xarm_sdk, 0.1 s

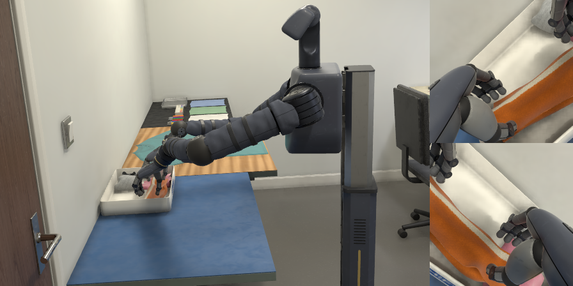R 677 -178 65, 3 6 -100, 94 34 5, 44, tips 15 17 124, 21 76 125, 4 76 125, -13 76 121, -28 79 109. L 654 -17 65, 5 -7 -100, -100 3 -6, 44, tips 15 -17 124, 21 -76 125, 4 -76 125, -12 -77 121, -28 -79 109. Base. Camera 42 1770 748, 18 -95 -26, -98 -18 -6
right.set_servo_cartesian([676.7, -177.9, 65.4, 177.1, -2.4, 110.2])
right.set_gripper_position(389)
right.move_thumb(15.0, 17.1, 124.0)
right.move_index(20.9, 76.1, 125.2)
right.move_middle(3.9, 75.9, 125.0)
right.move_ring(-12.6, 76.5, 121.4)
right.move_little(-28.0, 78.6, 109.4)
left.set_servo_cartesian([654.2, -17.1, 65.0, -176.8, -4.0, -91.9])
left.set_gripper_position(391)
left.move_thumb(15.2, -17.1, 124.3)
left.move_index(20.9, -76.4, 125.3)
left.move_middle(3.7, -76.2, 125.1)
left.move_ring(-12.2, -76.6, 121.3)
left.move_little(-27.9, -79.1, 109.4)
base.move(0.0, 0.0, 0.0)

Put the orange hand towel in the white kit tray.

right.set_servo_cartesian([676.9, -178.0, 65.6, 177.1, -2.5, 110.2])
right.set_gripper_position(390)
right.move_thumb(15.1, 16.9, 124.0)
right.move_index(21.7, 76.0, 125.2)
right.move_middle(3.9, 76.1, 125.0)
right.move_ring(-12.6, 76.6, 121.3)
right.move_little(-27.9, 78.8, 109.4)
left.set_servo_cartesian([654.3, -16.8, 65.0, -176.8, -4.0, -91.9])
left.move_thumb(15.3, -16.9, 124.3)
left.move_index(20.6, -76.0, 125.5)
left.move_middle(3.7, -76.4, 125.1)
left.move_ring(-12.1, -76.8, 121.3)
left.move_little(-27.8, -79.3, 109.4)
